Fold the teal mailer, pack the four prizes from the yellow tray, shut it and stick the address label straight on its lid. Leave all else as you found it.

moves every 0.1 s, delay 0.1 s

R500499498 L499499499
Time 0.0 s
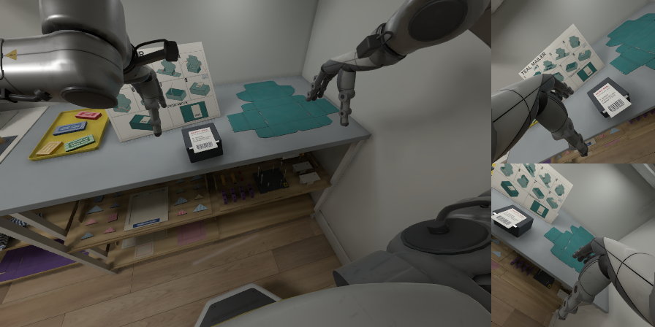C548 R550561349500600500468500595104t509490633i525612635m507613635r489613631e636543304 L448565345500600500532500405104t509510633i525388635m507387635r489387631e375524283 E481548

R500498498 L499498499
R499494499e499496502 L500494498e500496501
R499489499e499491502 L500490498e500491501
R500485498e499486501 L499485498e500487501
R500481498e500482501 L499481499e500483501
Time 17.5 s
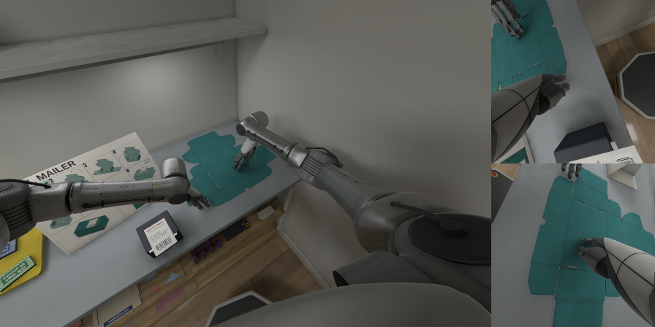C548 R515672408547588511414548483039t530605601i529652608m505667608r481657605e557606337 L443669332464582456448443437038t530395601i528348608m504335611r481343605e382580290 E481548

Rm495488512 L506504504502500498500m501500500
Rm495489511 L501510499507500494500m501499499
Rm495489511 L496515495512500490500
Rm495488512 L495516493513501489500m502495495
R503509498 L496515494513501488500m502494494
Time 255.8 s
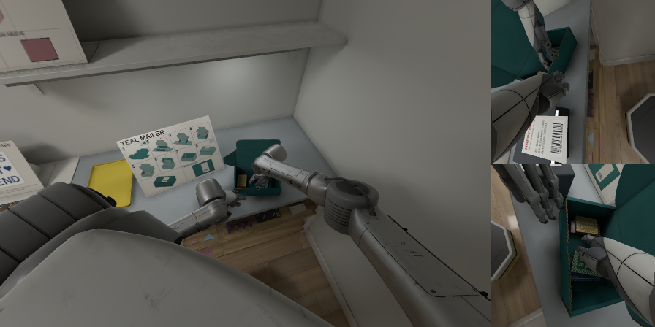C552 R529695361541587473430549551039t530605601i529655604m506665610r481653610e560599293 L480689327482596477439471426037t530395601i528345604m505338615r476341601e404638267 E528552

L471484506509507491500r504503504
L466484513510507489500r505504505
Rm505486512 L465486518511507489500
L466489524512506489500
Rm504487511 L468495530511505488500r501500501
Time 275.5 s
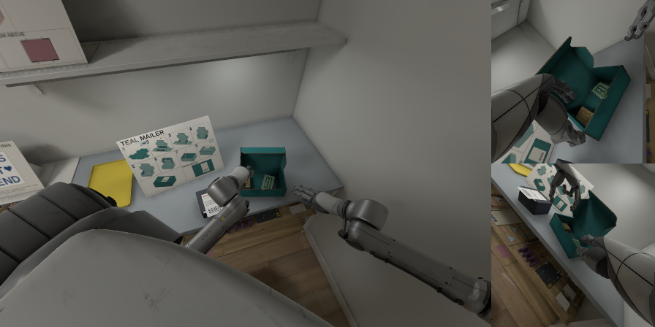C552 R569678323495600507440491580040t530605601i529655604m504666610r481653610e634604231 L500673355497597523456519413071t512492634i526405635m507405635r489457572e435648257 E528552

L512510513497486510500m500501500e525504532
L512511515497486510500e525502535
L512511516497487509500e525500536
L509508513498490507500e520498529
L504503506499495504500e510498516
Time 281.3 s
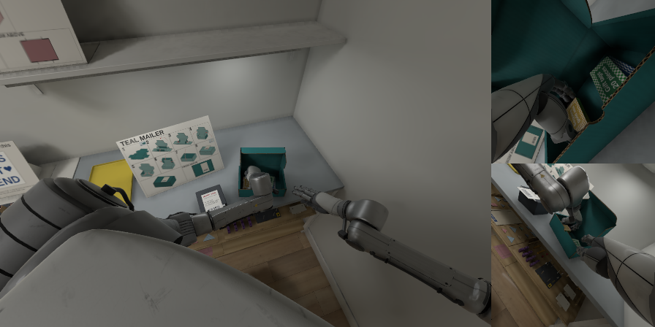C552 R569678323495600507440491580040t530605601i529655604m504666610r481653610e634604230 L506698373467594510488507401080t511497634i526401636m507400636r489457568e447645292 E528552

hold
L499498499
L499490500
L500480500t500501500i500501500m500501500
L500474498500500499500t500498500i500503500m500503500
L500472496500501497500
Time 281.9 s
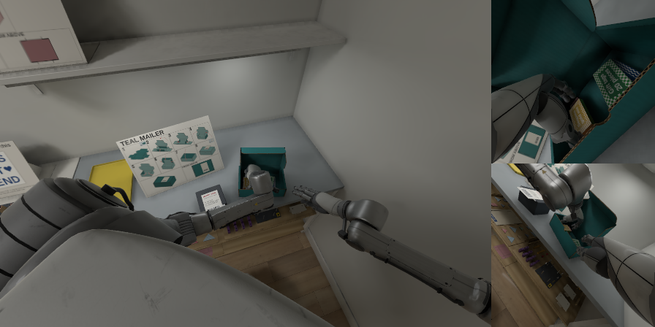C552 R569678323495600507440491580040t530605601i529655604m504666610r481653610e634604230 L506693373468594510488507401080t511498634i526402636m507402636r489457571e446645292 E528552

L500471490499503496500
L501469484498505494500t500498500e488501496
L501468477497506493500t500498500i500501500m500502500r500500499e485501492
L502468472496506492500t500502500i500499500m500500499r501500500e487502489
L502465473494505492500r500500501
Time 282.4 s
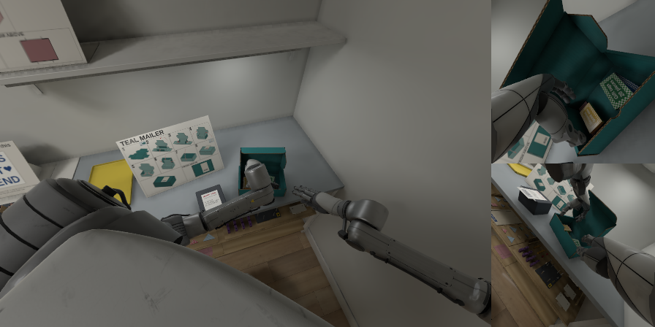C552 R569678323495600507440491580040t530605601i529655604m504666610r481653610e634604230 L507677365478597509481505402074t511495634i526405636m507405636r489456571e439646287 E528552

L502464478493504493500t500497500i500502500m500501500r500500499
L501476487495503496500t500491500i499505500m500504500r500500497
Lt500490500i499505500m500505500
L500499499t500502499i500498500m500498500r500500501
hold
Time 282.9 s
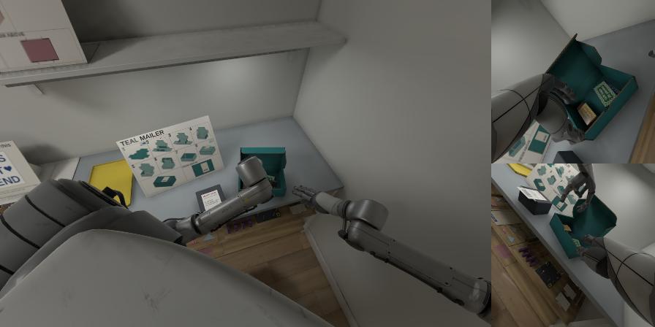C552 R569678323495600507440491580040t530605601i529655604m504666610r481653610e634604231 L508665357487599503476500403064t512488635i525408636m507408635r490457569e439646286 E528552

hold
Lr500500501
L499499499
L498499499
hold
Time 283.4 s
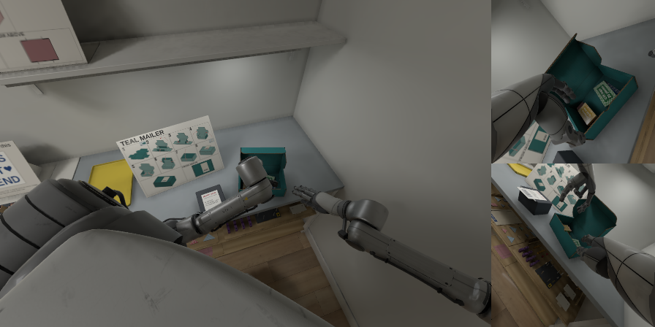C552 R569678323495600507440491580040t530605601i529655604m504666610r481653610e634604230 L508665357487599503476500403074t511495634i525404636m507404635r489457571e439646286 E528552

L499499499
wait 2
L503502499502507499500t500502500i500497500m500497500
L507505500504515498500t499505500i500494500m500494500
L508506500505519498500
L508506500505519498500
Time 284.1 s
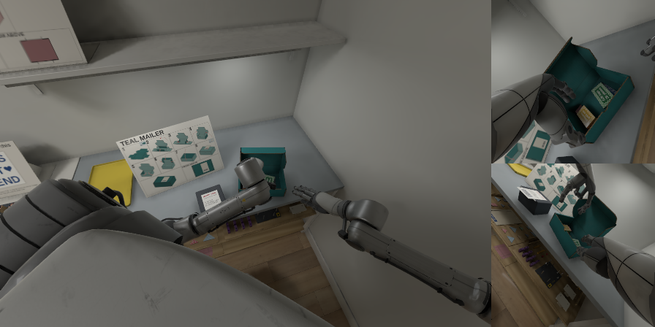C552 R569678323495600507440491580040t530605601i529655604m504666610r481653610e634604230 L510667357489599508463504407081t511498634i526400636m507400635r489457571e433645287 E528552

L508506500505519497500
L508506500505519497500e476491510
L508506500505519497500e477490512
L508506500505519497500e479490513
L508506500505518498500e481489514
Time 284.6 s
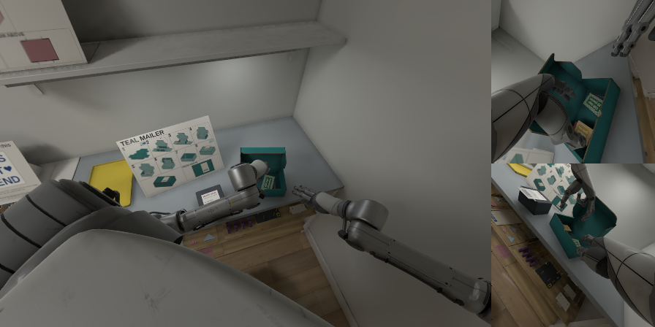C552 R569678323495600507440491580040t530605601i529655604m504666610r481653610e634604230 L515670358496598519436512424085t510499634i525399636m507398635r489457571e424642291 E528552

L508507501505519498500e483488516
L508507502504519499500
L508507503503519501500
L508508505503518502500
L508509506502519503500
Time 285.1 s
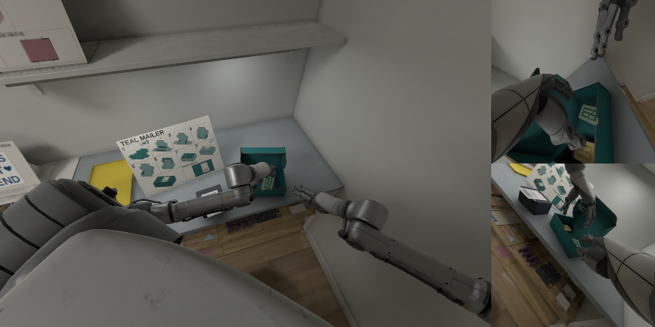C552 R569678323495600507440491580040t530605601i529655604m504666610r481653610e634604230 L521674360505596527413517454085t510499634i525399636m507398635r489457571e415634303 E528552

L508509506502519504500
L508508506502519505500
L508509506502518505500
L508510507502518504500
L507514508502515503500
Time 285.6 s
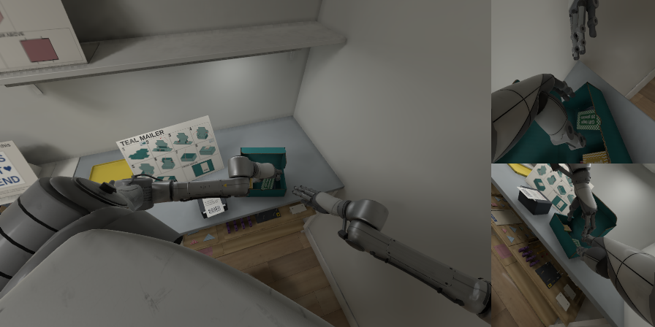C552 R569678323495600507440491580040t530605601i529655604m504666610r481653610e634604230 L525679363506595530402511483085t510499634i525399636m507398635r489457571e415625317 E528552

L506520510501511503500
L505526510500506502500
L504529510500503500500
L503529508
L502526505
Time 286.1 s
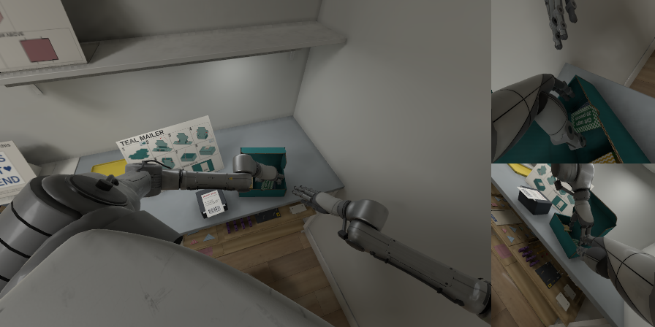C552 R569678323495600507440491580040t530605601i529655604m504666610r481653610e634604230 L528691369507595531400507501085t510499634i525399636m507398635r489457571e421621325 E528552

L500522503
L500517501
L500509500
hold
hold
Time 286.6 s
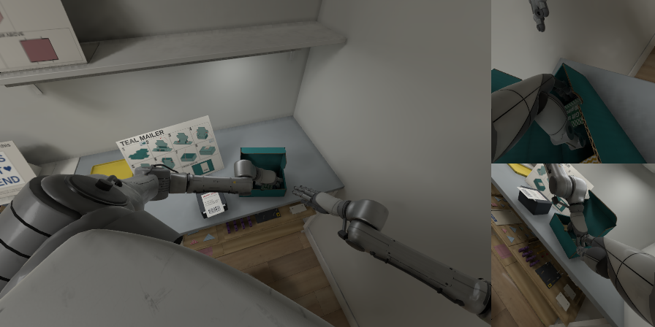C552 R569678323495600507440491580040t530605601i529655604m504666610r481653610e634604230 L529702371507595531400507501085t510499634i525399636m507398635r489457571e426624324 E528552

Lt500497500i500501500m500502500
Lt501494500i500504500m500505500
Lt501494500
Lt501494500i500504500m500505500
Lt501494501i500504500m500505500
L499500499t501494501i500504500m500505500
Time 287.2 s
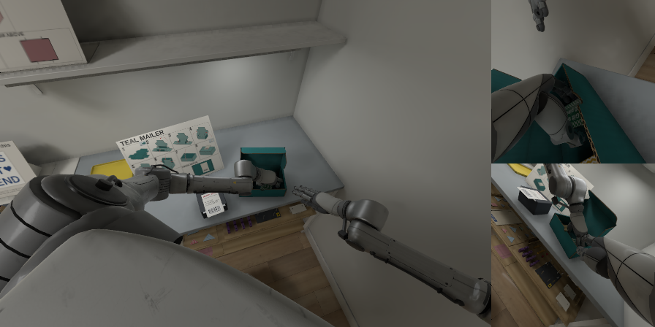C552 R569678323495600507440491580040t530605601i529655604m504666610r481653610e634604230 L529702371507595531400507501074t511494633i525403636m507404635r489457571e426624324 E528552

Li500504500m500505500
Li500504500m500505500
Li500504500m500505500
Li500505500m500505500
Li500505500m500505500
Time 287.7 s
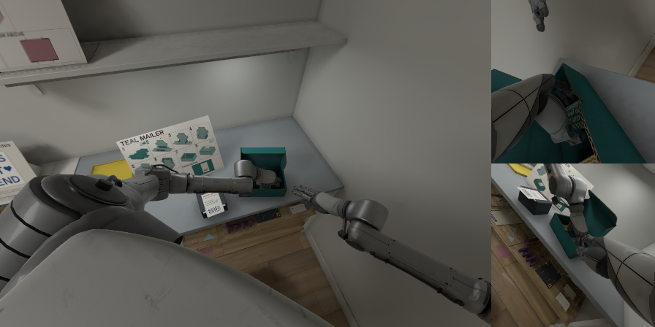C552 R569678323495600507440491580040t530605601i529655604m504666610r481653610e634604230 L529702371507595531400507501065t512491634i525409636m507411635r489457571e426624324 E528552

Li500505500m500505500
Lt500501500i500505500m500505500
Li500505500m500505500
Li500505500m500505500
Li500505500m500505500
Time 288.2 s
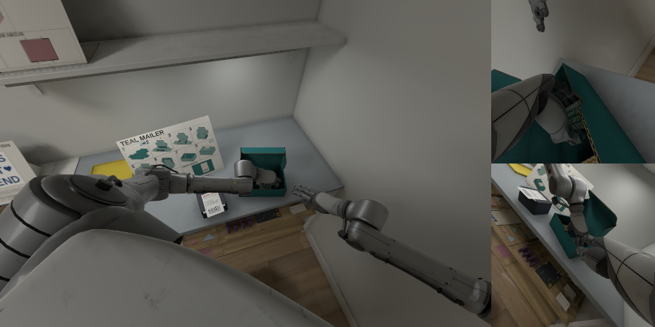C552 R569678323495600507440491580040t530605601i529655604m504666610r481653610e634604230 L529702371507595531400507501059t512492634i526416636m506417635r489457571e426624324 E528552

Li500501500m500505500
Lt500496500i500501500m500501500
Lt500492500i500502500m500502499r500500498
Lt500492500i500503499r500500497
Lt500492500i500505499m500505499r500500497
Lt500491499i500505499m500505499r500500497
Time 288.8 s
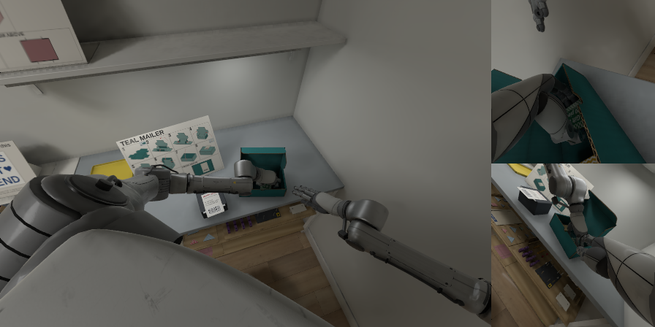C552 R569678323495600507440491580040t530605601i529655604m504666610r481653610e634604230 L529702371507595531400507501055t512490634i526420635m506419635r489456569e426624324 E528552

Lt500490499m500506499r500500497
L500500499t500488499i499505500m500506499r500500497
Lt501486499i499506499m500507498r500500497
Lt501484499i499507499m500508498r500499497
L500499503t501484499r500499497
L500497506t501485499
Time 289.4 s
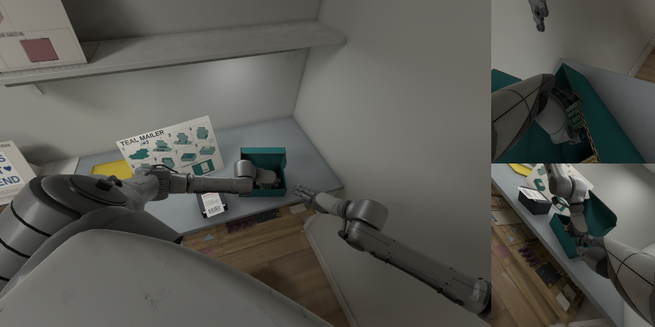C552 R569678323495600507440491580040t530605601i529655604m504666610r481653610e634604230 L529702371507595531400507501052t512490634i526422635m506421635r489456563e426624324 E528552

L500498507t501484499r500499498
L500499505t500484499m500507499
L499500504t500484499r500499499
L499500503t500488499i499505499m500506499
L499500502t500496500i500502500m500502500
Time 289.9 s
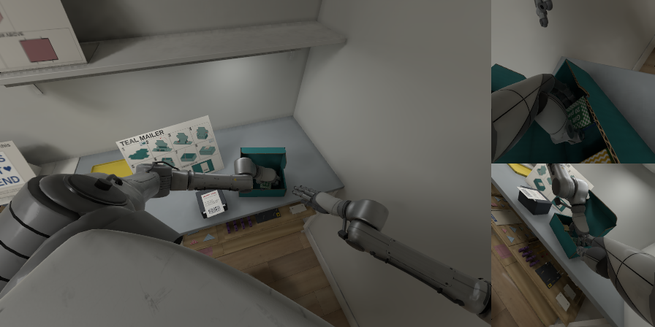C552 R569678323495600507440491580040t530605601i529655604m504666610r481653610e634604230 L529702374507595531400507501052t512490634i526421635m507421635r489454561e427622326 E528552

Lt500501500i500499500m500500499r500501500
Lm500499500
Lt500501500i500499500m500499500
Lt500501500i500499500m500499500
Lt500503500i500497500m500497500
Lt499506500i500491500m500490500r500500503
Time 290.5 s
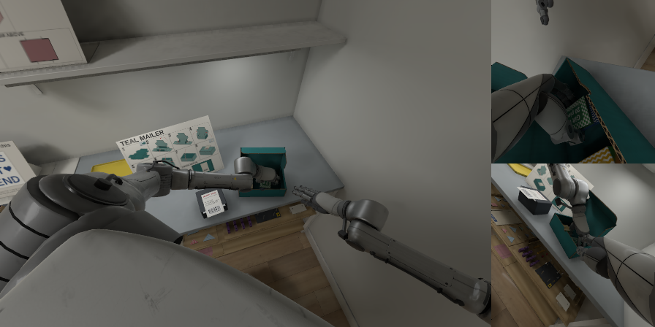C552 R569678323495600507440491580040t530605601i529655604m504666610r481653610e634604230 L529702375507595531400507501056t512491634i526420635m507419635r489455561e427622327 E528552

Lt498510499i500486500m500485500r500501506
Lt499510499m500489500r500501506
Lr500501506
Lt500499500r500500505
Lt501495501
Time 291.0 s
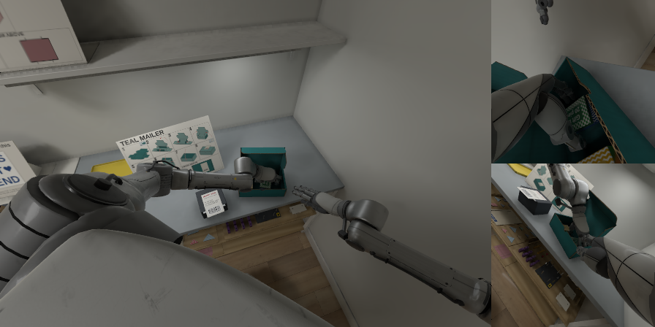C552 R569678323495600507440491580040t530605601i529655604m504666610r481653610e634604230 L529702375507595531400507501081t510502633i526405636m507405635r489457568e427622327 E528552

Lt501494501
Lt501495500
hold
Lt500497500
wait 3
L500498498
L499488495
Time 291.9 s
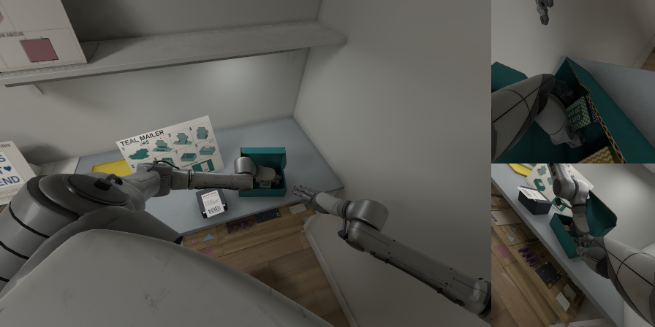C552 R569678323495600507440491580040t530605601i529655604m504666610r481653610e634604230 L529702375507595531400507501074t511495634i526405635m507405635r489456571e427622327 E528552

L497477491
L496469486t500499500
L496464482i500499500m500499500
L495462479
L494463477499498500500
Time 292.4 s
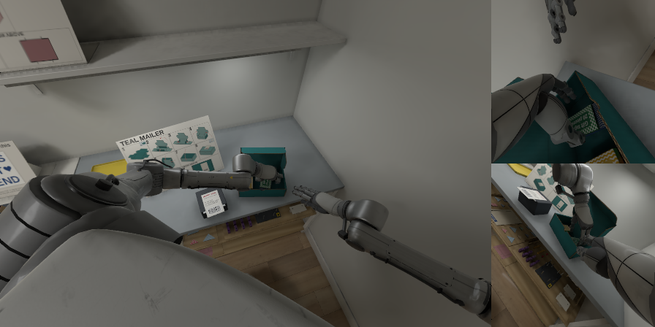C552 R569678323495600507440491580040t530605601i529655604m504666610r481653610e634604230 L528690370507595531400507501073t511494634i526405635m507404635r489456571e420620326 E528552

L493469481498493499500
L493477486497488499500
L493484490496485498500
L493488492496483498500
L493489493496481497500
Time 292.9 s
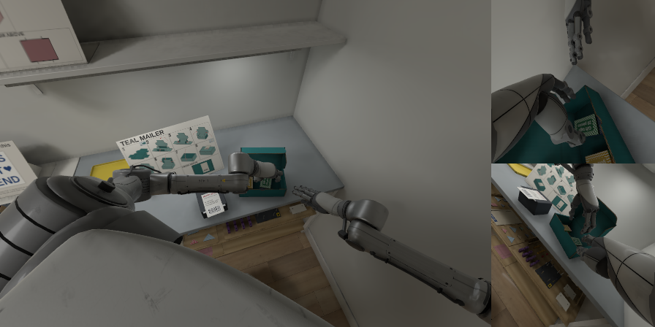C552 R569678323495600507440491580040t530605601i529655604m504666610r481653610e634604230 L524675361504596527402510482074t511494634i526404635m507404635r489456571e413624317 E528552

L493489494496481498500
L494489494496482498500
L494489494497482498500
L493489494497481498500
L493489494496481498500
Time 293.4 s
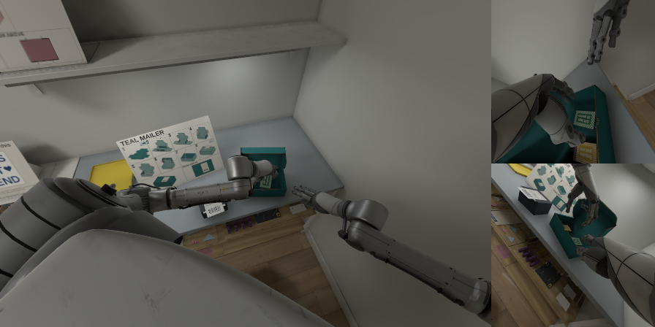C552 R569678323495600507440491580040t530605601i529655604m504666610r481653610e634604230 L520669357501598521414511449074t511494634i526404635m507404635r489456571e416633305 E528552

L494487496494482499500
L495485497494482500500
L495484498493483501500e518506501
L495483499492483501500e519504505
L495483500492483502500
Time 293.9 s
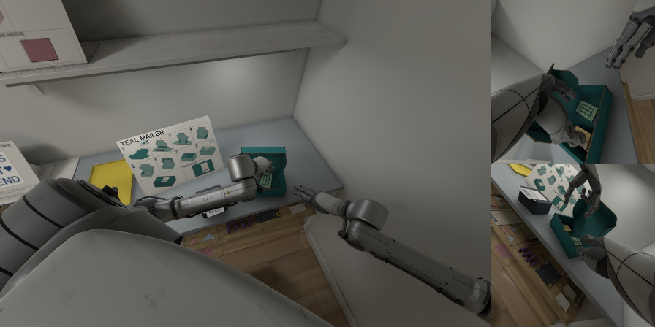C552 R569678323495600507440491580040t530605601i529655604m504666610r481653610e634604230 L517663356498599510434506425074t511494634i526404635m507404635r489456571e421637301 E528552

L494483499492483502500
L494482498492483502500t500501500
L495483499492484502500
L497489499495490501500
hold
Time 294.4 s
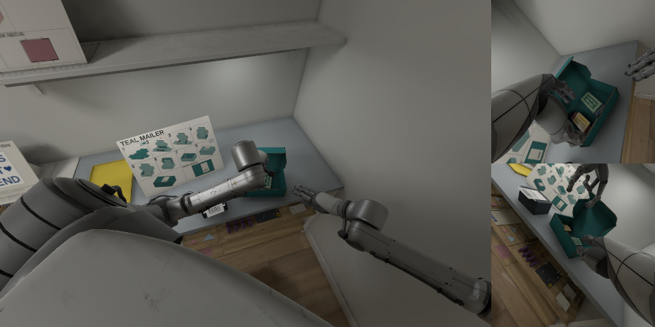C552 R569678323495600507440491580040t530605601i529655604m504666610r481653610e634604230 L513653355496600493462492408074t511494634i526404635m507404635r489456571e433639303 E528552

hold
L500500499500500501500
hold
hold
L499483511494496501500
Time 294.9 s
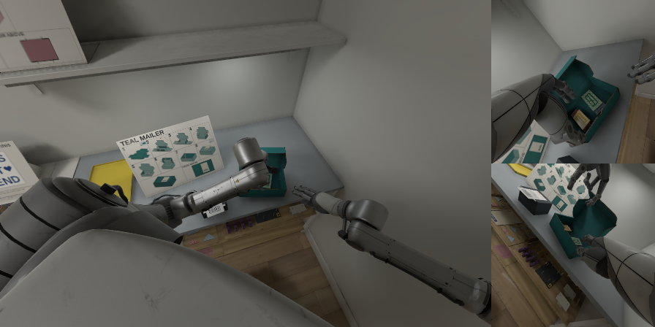C552 R569678323495600507440491580040t530605601i529655604m504666610r481653610e634604230 L513653355495600492463491407074t511494634i526404635m507404635r489456571e434639303 E528552

L499467523488492502500
L501462528486491503500
L502466528486492503500e512463558
L501475528485492503500e493452563
L499484530485492503500e494454553
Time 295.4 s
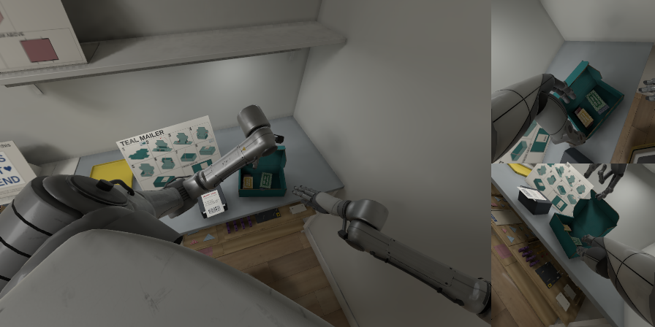C552 R569678323495600507440491580040t530605601i529655604m504666610r481653610e633604230 L514638366493595470476470408074t511495634i526404635m507404635r489456571e442625327 E528552

L501492531485493502500e502460540
L503497531485493502500e505462534
L504500532485493502500e507462532
L504502532485493502500i500498500e509462529
L503507533485493501500i500497500e513462526
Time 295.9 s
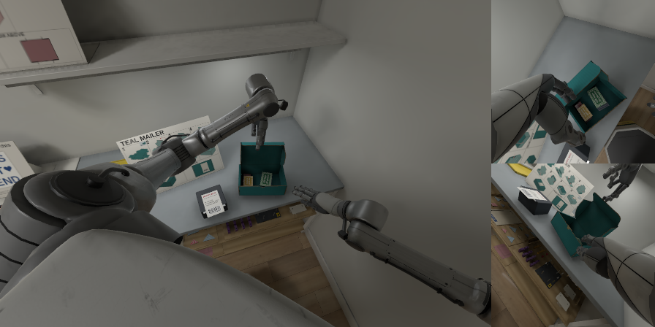C552 R569678323495600507440491580040t530605601i529655604m504666610r481653610e634604230 L516636382493582443490442419074t511495634i526406636m507404635r489456571e445605345 E528552

L503513533486493501500e519464522
L502523534486493500500i500497500e528466519
L502528532488494500500e538469514
L501518520494496500500i500497499
L500506506i501497499
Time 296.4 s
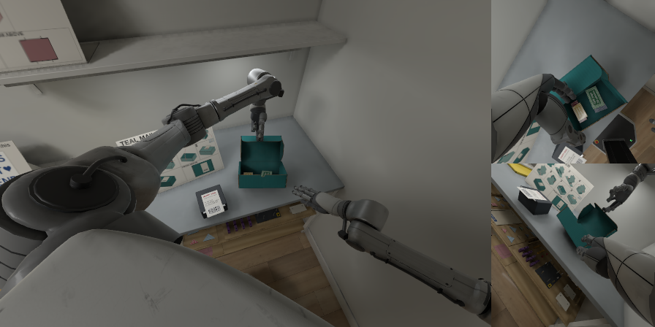C552 R569678323495600507440491580040t530605601i529655604m504666610r481653610e634604230 L518644397499564423499423436074t511495634i525405636m507404635r489456571e457590353 E528552

Li501497499
Li501497500
L499500497
L500500494501500500500
L500499489502500500500
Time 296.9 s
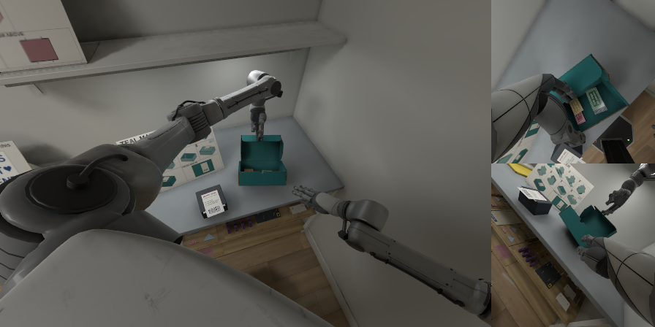C552 R569678323495600507440491580040t530605601i529655604m504666610r481653610e634604230 L518645399500564423500423436075t511495634i526403635m507404635r489456571e459589354 E528552

L500497483503500500500
L499496478503500500500
L499497473504500500500i500499500
L499499471504500500500
L500500471504500500500
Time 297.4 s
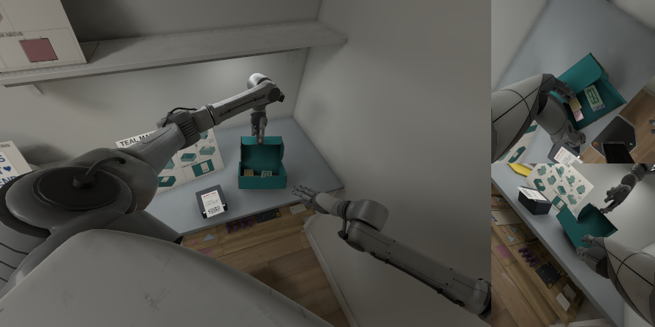C552 R569678323495600507440491580040t530605601i529655604m504666610r481653610e634604230 L518645389500569428500428431075t511495634i526403635m507404635r489456571e446596350 E528552

L500501472504500500500e484508494
L500502474503500500500e484502497
L499503476503500500500e486498499
L499504479503500500500i500499501e489500498
L500504482502500500500i500500501
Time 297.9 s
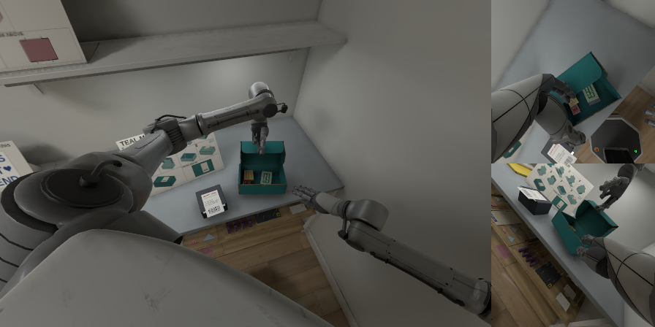C552 R569678323495600507440491580040t530605601i529655604m504666610r481653610e634604230 L518646376500575434500434425074t511495634i526403635m507405635r489456571e437598348 E528552

L500504485501500500500i500501500m500498500
L500503487501500500500m500497500
L499502492
Lm500496501
hold
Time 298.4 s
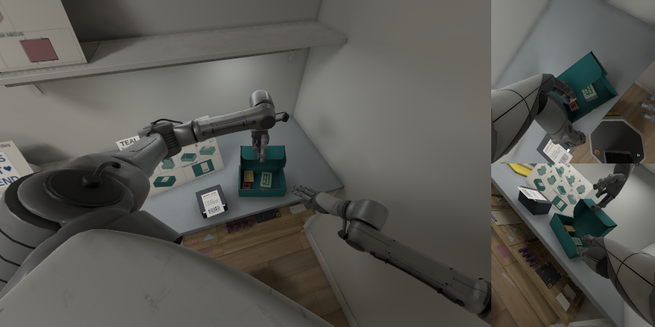C552 R569678323495600507440491580040t530605601i529655604m504666610r481653610e634604230 L518648370501577436501436423074t511495634i526404635m507406635r489456571e435600347 E528552

Lm500496500
Lm500496500
L500498499500500500500
L500489499502500500500m500496500
L500479500503500500500
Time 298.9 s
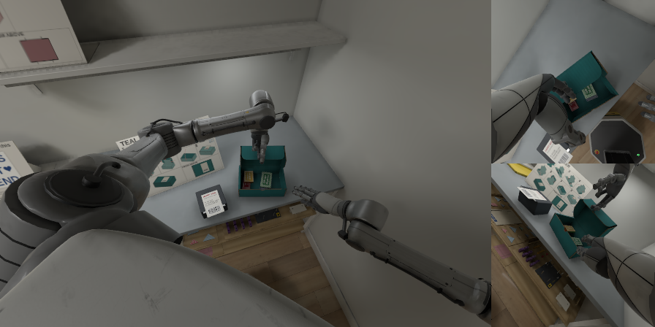C552 R569678323495600507440491580040t530605601i529655604m504666610r481653610e634604230 L518648370501577436501436423075t511495634i526403635m507404636r489456571e435600347 E528552

L500474501504500500500e497482509
L500473503504501500500e497474513
L499474509m500500499e501476512
L499477516m500502500
L499486528497500500500m500503500
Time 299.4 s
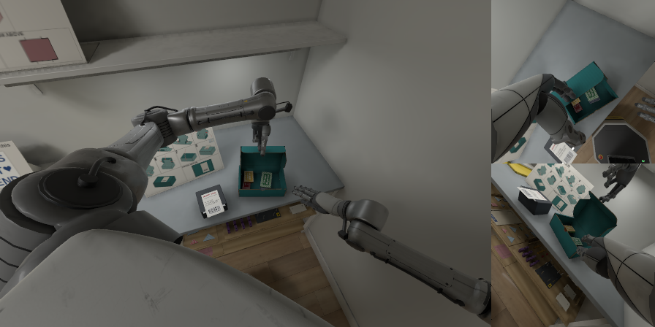C552 R569678323495600507440491580040t530605601i529655604m504666610r481653610e634604230 L518634373500581441500441419076t511495634i526403635m507401635r489456571e434589352 E528552

L500497539494500500500
L500510543491500500500
L500521543489500500500
L499530537488499500500
L499534530488499500500
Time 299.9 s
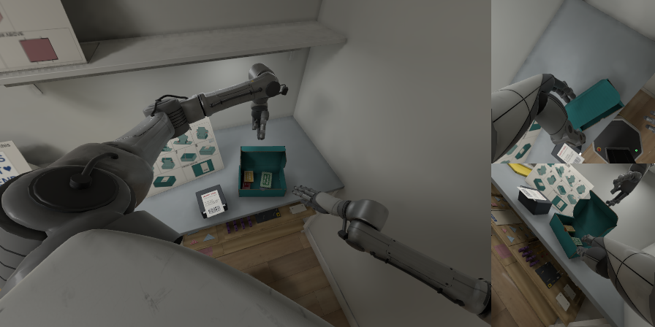C552 R569678323495600507440491580040t530605601i529655604m504666610r481653610e634604230 L518638394500570428500428430075t511495634i526403635m507404635r489456571e450585355 E528552

L499525517492500500500
L499511505
L499501499
hold
hold
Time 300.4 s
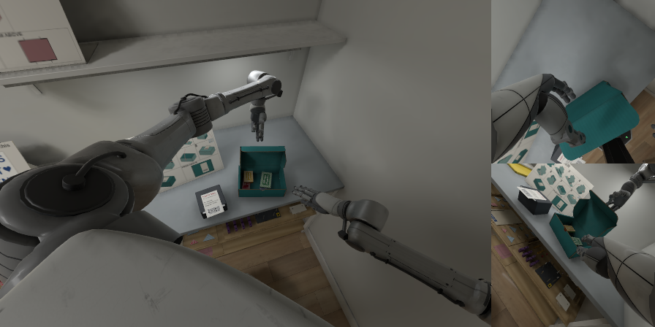C552 R569678323495600507440491580040t530605601i529655604m504666610r481653610e633604229 L518646400500562421500421438075t511495634i526403635m507404635r489456571e460584355 E528552

hold
hold
hold
L500499498
hold
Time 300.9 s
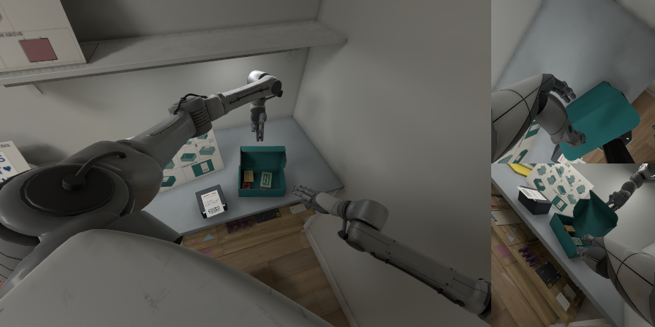C552 R569678323495600507440491580040t530605601i529655604m504666610r481653610e634604229 L518646400500562422500422438075t511495634i526403635m507404635r489456571e460584355 E528552

hold
L499506489499500499500
L499514481498500499500
L499517478498500500500
L499515479498500500500t500498500i500502500m500502500
L499509484502500500500t500497500
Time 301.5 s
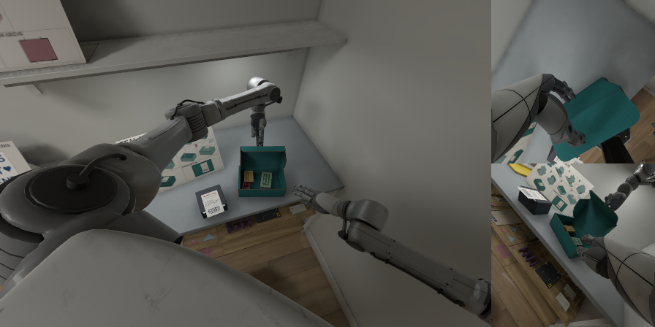C552 R569678323495600507440491580040t530605601i529655604m504666610r481653610e634604230 L518652393500561420500420439075t511495634i526403635m507404635r489456571e455591353 E528552

L500503489506500500500t501488500i500506500m500505499r500500498
L499500492508500500500t500498500i500502500m500502500r500501500
L499500492508500500500t501496500i500505500m500505500r500500501
L499500492509500500500t500495500i500503500m500503500r500500501
L499500492509500500500t501485499i500507500m500507499r500499498e487502498
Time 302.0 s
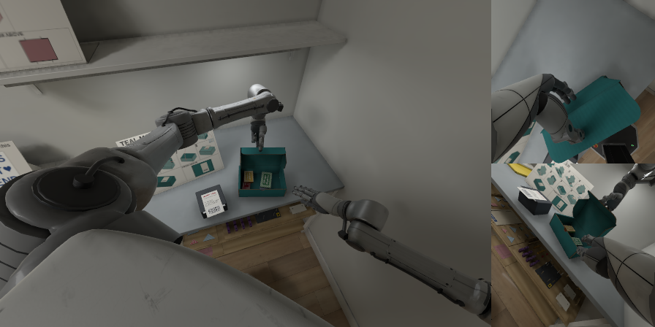C552 R569678323495600507440491580040t530605601i529655604m504666610r481653610e634604230 L518654389500570428500428430064t512489634i526409635m507409635r489457571e446594351 E528552

L500500493508500499500t502472496i499513499m500512498r500500497
L500500493508500499500t502470494i499515498m500514497r500500497
L500501492508500500500t500484497i499507499m500507499r500500497
L499501492509500500500t498508502i501498501m500498502r500500503
L499501492509500500500t498507502i501499501m500498502r500500502
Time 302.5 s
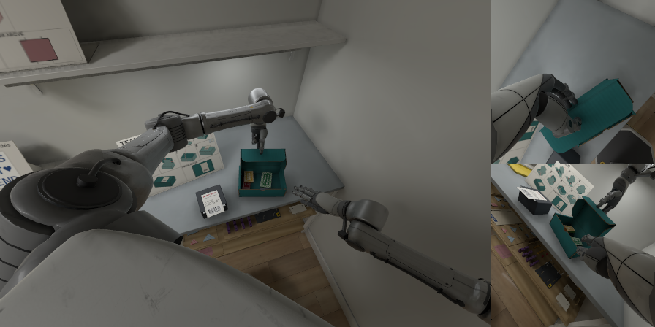C552 R569678323495600507440491580040t530605601i529655604m504666610r481653610e634604230 L518655387500579439500439421028t516467632i525422634m507421633r489456568e440595350 E528552

L499502491509500500500t499503501m500499501r500500499
L500503489510500500500t499505501m500502500r500500502
L499504486513500500500t500503501i500501500m500501500r500500502
L499505483516500500500m500501500
L499506481517499500500i500501500
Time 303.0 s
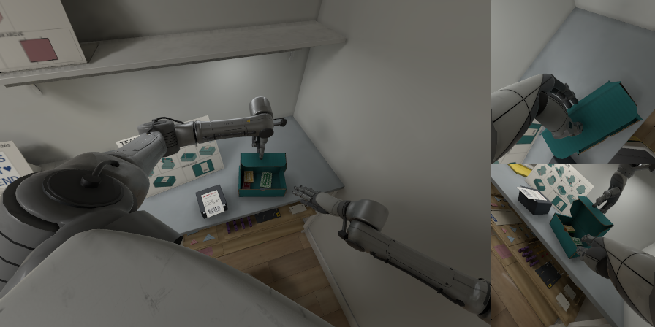C552 R569678323495600507440491580040t530605601i529655604m504666610r481653610e634604230 L518656383500590456500456410040t514477634i526421635m507421635r489456571e434599347 E528552

L500507481517499500500t500499500m500501500
L500509481518500501500i500501500
L500511481518500501500t500495499i500501500e497514489
L500511482518500500500t501491499i500503500m500502500r500500498e498515489
L499512483518500500500t501492499r500500497e499517488
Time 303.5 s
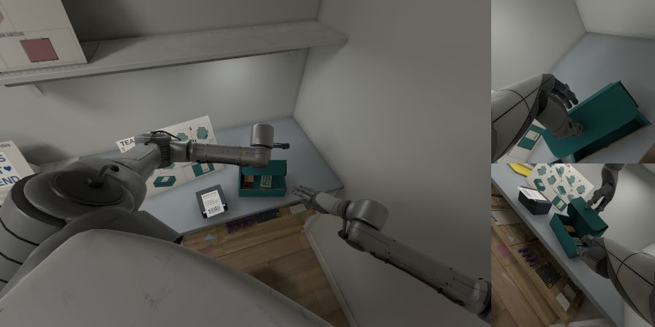C552 R569678323495600507440491580040t530605601i529655604m504666610r481653610e634604230 L518660375500599487500487401039t514477634i526422635m507422635r489456571e429606342 E528552

L499513484518500500500t500494499r500500497e502518487
L500514484518500500500t499503500i500499500r500500502e504518486
L500514485517500500500t499505501e505517487
L499510491511500500500t499505501
L499505497505500501500
